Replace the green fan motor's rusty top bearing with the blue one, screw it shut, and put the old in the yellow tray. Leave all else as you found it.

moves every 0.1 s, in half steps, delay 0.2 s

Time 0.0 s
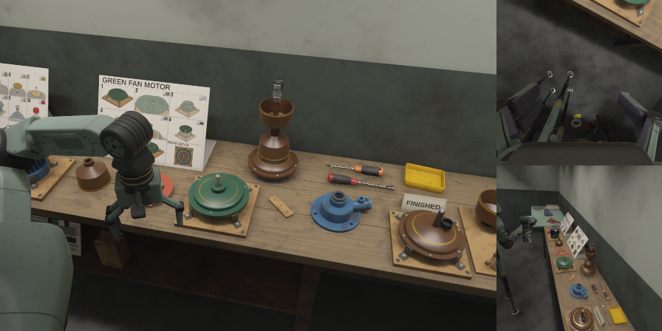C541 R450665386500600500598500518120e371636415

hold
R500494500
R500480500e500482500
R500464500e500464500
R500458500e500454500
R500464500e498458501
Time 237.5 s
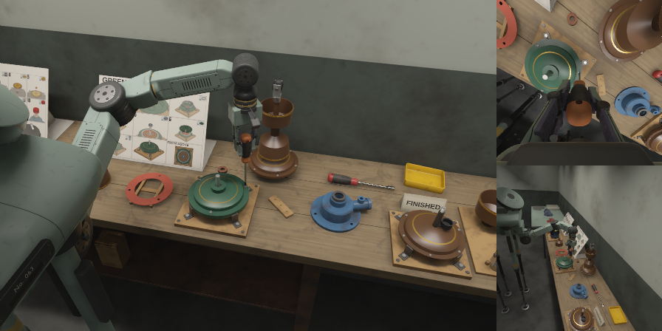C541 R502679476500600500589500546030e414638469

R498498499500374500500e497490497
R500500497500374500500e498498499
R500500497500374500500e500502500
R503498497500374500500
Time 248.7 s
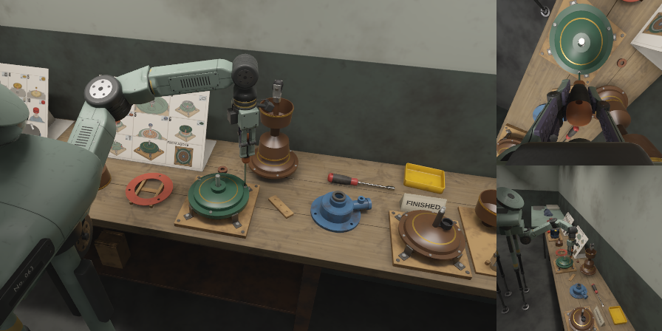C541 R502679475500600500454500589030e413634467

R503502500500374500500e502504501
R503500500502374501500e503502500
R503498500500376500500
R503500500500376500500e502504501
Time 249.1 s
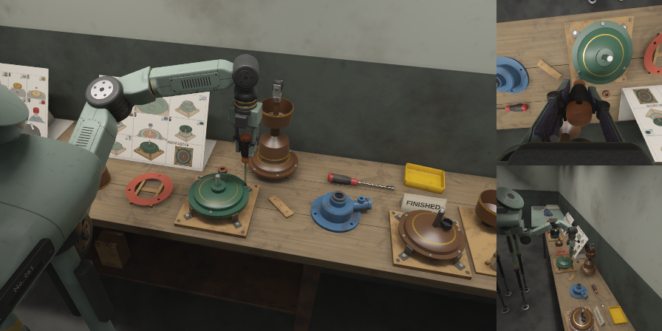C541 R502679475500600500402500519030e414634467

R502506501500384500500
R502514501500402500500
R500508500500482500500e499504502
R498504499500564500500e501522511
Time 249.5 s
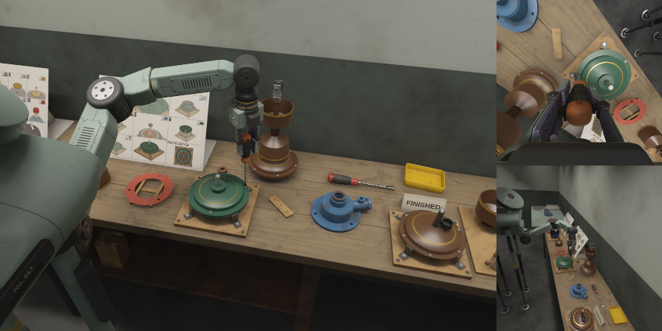C541 R503680475500600500422500437030e414635467

R497504500500612500500
R497504500500620500500
R497504500500622500500
R497504500500624500500e502518507
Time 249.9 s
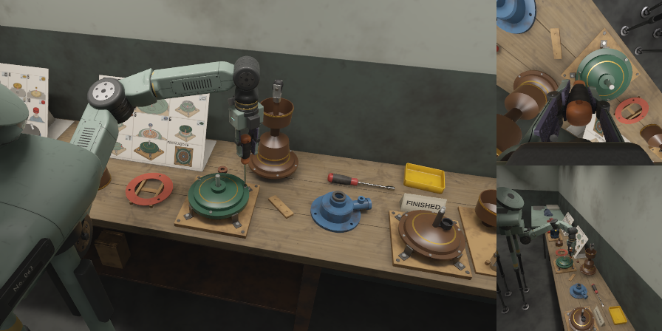C541 R503680475500600500410500457030e414637468

R497504500500624500500
R497504500500624500500
R497504503499622502500
R497504503499622502500
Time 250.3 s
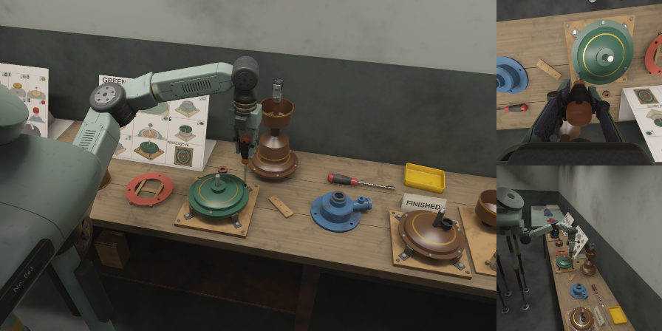C541 R502680475500600500408500540030e414641470

R497504503500622500500
R497504503500624500500e499502502
R499504504500624500500
R502504504500624500500
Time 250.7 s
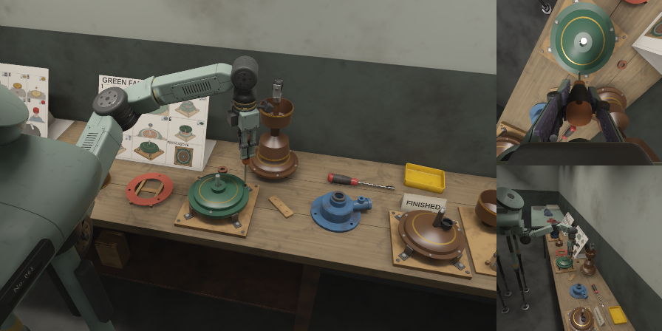C541 R502680475500600500470500595030e415645471

R502504504502622501500e503502500
R502504504502622501500e501488496
R500504503500622500500
R503504503500622500500
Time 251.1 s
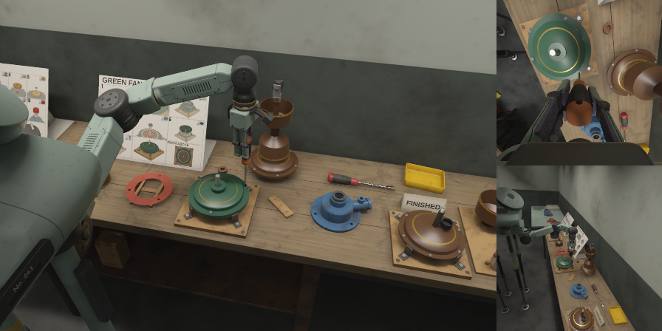C541 R502681476500600500553500585030e416646471

R503504503500622500500e501496498
R503504503500624500500
R502504501501624498500
R503504500501622498500e500498500
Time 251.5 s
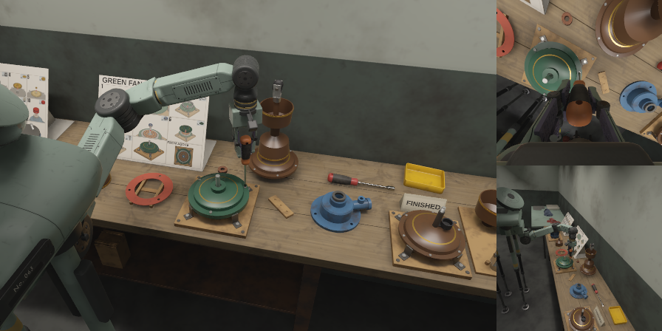C541 R502681476500600499599500515030e416645471

R503504500501622498500e497490497
R503504500500620500500
R503504500500624500500
R501504498500616500500
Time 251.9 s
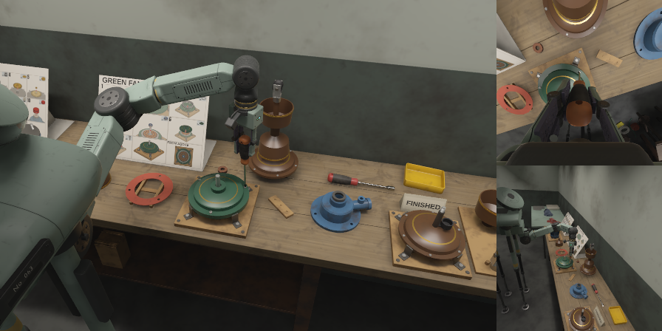C541 R503681476500600500576500435030e416644471

R501504498501576498500
R501504498501532498500
hold
hold
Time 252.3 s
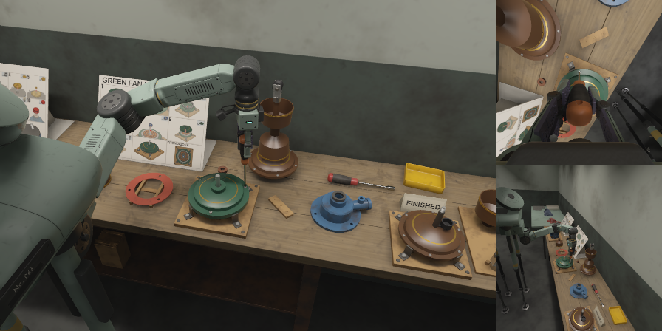C541 R503681476500600500513500401030e417647471

R502488501
R500474500500502500500
R500454497500496500500
R495434493503484500500
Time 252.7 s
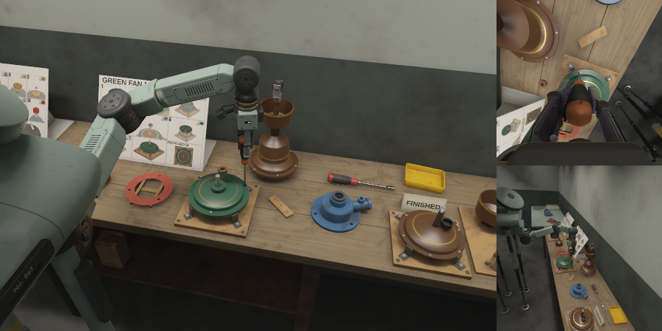C541 R503681476500600500511500401030e417647471

R490450487503452500500
R486484486500418500500
R481498482499394502500
R480498477500384500500
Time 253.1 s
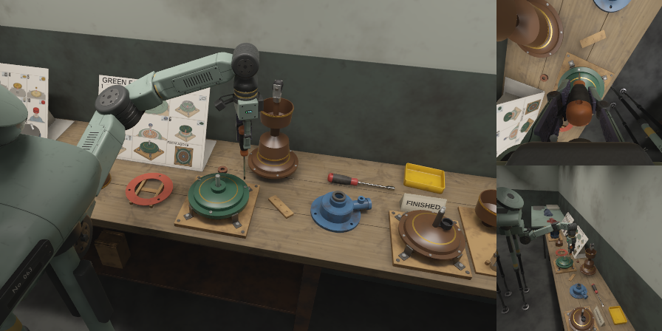C541 R502671475500600500526500403030e418642469

R480500477500380500500
R479500478500378500500
R478498477498378499500e467460487
R479498475498378499500e467464487
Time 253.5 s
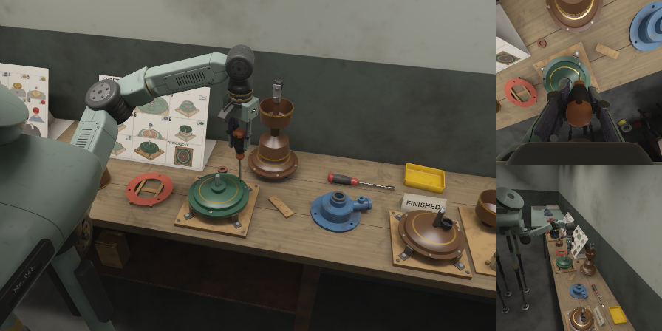C541 R499671470500600501587500451030e412637468

R478500477498378499500e477482494
R479500478500378500500e480492497
R479500478500380500500e483496499
R480498477500380500500e485504503
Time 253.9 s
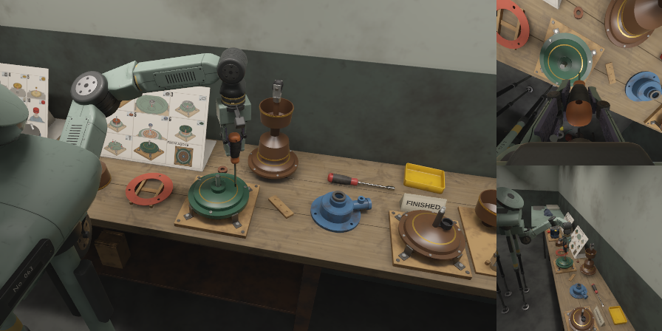C541 R494671466500600500594500535030e406631466

R480500477498382499500e483500502
R479500478497380500500e482500501
R478500477499378502500e480498499
R479500478500380500500e481496498
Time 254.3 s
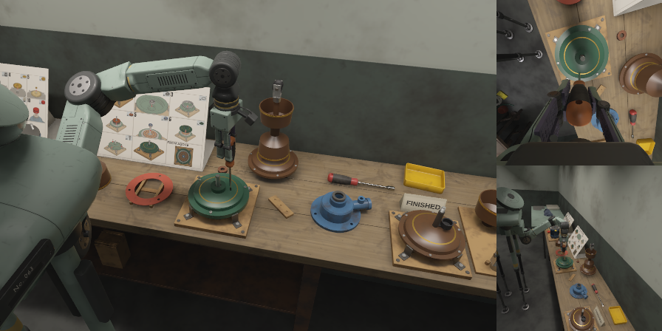C541 R490671461500600500535499594030e402630466

R482498478500380500500e484500500
R480498477500380500500e488506503
R479500478500382500500e483496496
R479500478500380500500e481496498
